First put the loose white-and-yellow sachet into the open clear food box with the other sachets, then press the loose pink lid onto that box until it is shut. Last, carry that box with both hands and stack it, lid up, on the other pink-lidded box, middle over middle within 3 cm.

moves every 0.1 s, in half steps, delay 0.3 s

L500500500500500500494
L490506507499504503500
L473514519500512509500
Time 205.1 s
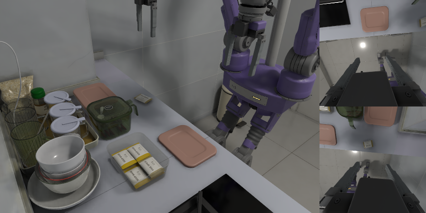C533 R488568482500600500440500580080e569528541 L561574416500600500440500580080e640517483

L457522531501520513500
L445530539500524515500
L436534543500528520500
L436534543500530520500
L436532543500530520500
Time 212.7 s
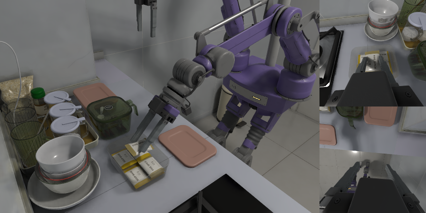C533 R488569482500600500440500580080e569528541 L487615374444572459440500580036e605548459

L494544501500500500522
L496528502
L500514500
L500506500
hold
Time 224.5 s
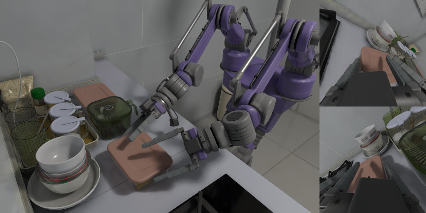C533 R478618383438534430459563567080e566557508 L495618361410542489462436567080e612555443

R509434491 L493436510
R509406496 L493408514
R504394500 L490396520
R490402522 L475402540
R473422547 L459422565
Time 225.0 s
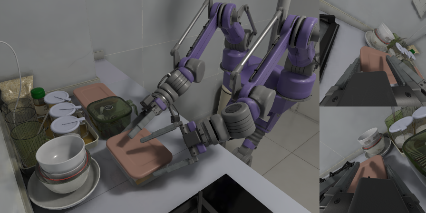C533 R478607383437535431460562568080e568552510 L495606362410543488461437567080e614549446

R459452569 L444452589
R451478584 L437480602503504503500
R448492588 L434494605
R448496588496500500500 L434498605
R448496588 L435498607
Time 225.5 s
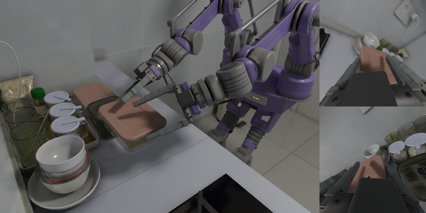C533 R470590396437535431460561568080e568540521 L487589375410543488461437568080e614541456

R449498590 L436498609
R449498590 L436500609
R448498588 L435500607
R448500588 L435500607503504501500
R448500588498500496500 L435500607
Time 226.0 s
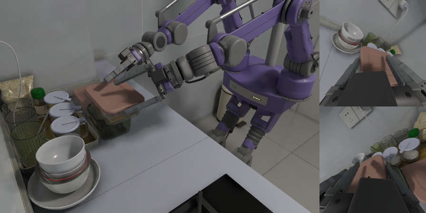C533 R452590424436534431460562567080e565534533 L469589403410542488461437568080e610538465

R448498588 L436500609
R450500587 L437500608505504502500
R451510584 L438508605
R456520576 L442520595
R473536546 L460538567503504501500
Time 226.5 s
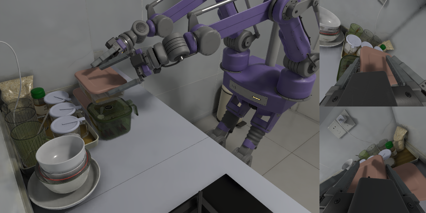C533 R436590450436535432461562568080e561533541 L453589429410543489462437568080e604540473

R491546515 L480548538
R503532497497498499500 L490532518
R506512493
R507502492 L495500513
hold
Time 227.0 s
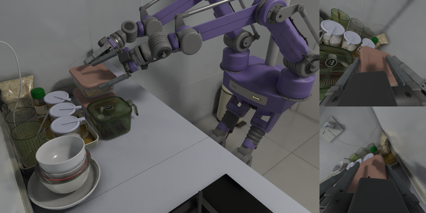C533 R429598463436535432461562568080e556536544 L445597441410543489462437568080e598545477

hold
hold
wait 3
R507514490 L496514511
R507528490 L496528511
R507528490 L494528511
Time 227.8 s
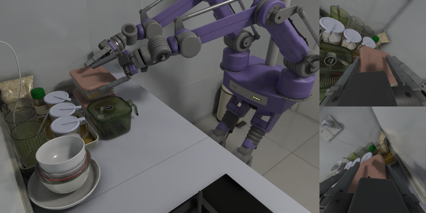C533 R429598463435534432461562568080e556536544 L445598441410543490462437568080e598545477

R507520490 L494518511
L496510511
hold
R507502490
hold
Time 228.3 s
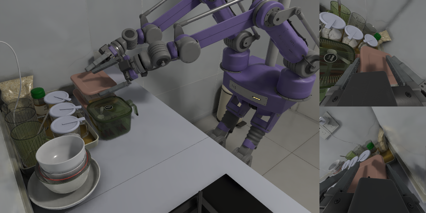C533 R429604463435534432461562568080e554538543 L445603441410543490462437568080e597546476

hold
R502500499 L502498504
R503496512 L513494499
R516488530 L534484498
R532478545 L555474499
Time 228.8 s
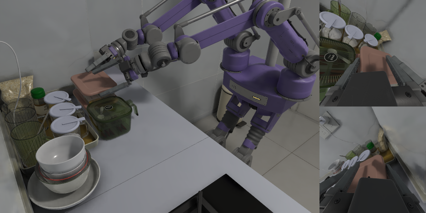C533 R429604463436534431461562568080e554538543 L446603441410543490463437568080e597546476

R547466553 L570462503
R553460557 L575454505
R553452557 L576446507
R552450555 L572442509
R545456545 L561450507
